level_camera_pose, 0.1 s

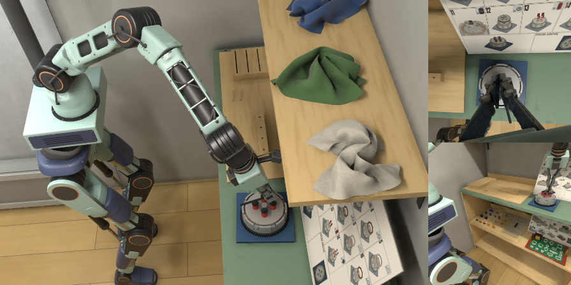R 42 1119 727, 34 93 10, 28 0 -96, 4. Base. Camera 2109, -7 77 63, 100 9 0
R510780432534593510528500404004 B500500500

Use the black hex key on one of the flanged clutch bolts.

R511779432534593510529500404000
